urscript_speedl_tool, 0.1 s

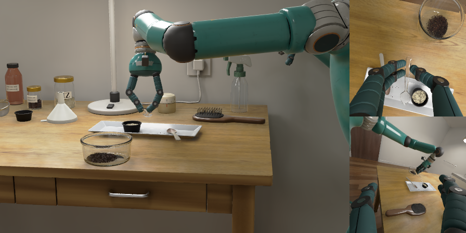R 292 240 1812, -62 14 -78, -75 -42 52, 126, tips 0 -75 146, 12 74 147, -12 74 147. L -84 359 1557, -1 95 -31, -100 -1 1, 7, tips 0 13 145, 12 -12 147, -12 -12 147. Camera 464, 0 24 97, 100 1 0

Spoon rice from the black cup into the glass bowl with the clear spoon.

speedl(in_tool([0.000, 0.000, 0.000, 0.00, 0.00, 0.00]), a=5) # right
rq_move(0) # right
set_thumb([0.000, 0.000, 0.000]) # right
set_index([0.000, 0.000, 0.000]) # right
set_middle([0.000, 0.000, 0.000]) # right
speedl(in_tool([0.006, 0.087, -0.066, -0.25, 0.51, 0.37]), a=5) # left
rq_move(255) # left
set_thumb([0.000, 0.000, 0.000]) # left
set_index([0.000, 0.000, 0.000]) # left
set_middle([0.000, 0.000, 0.000]) # left
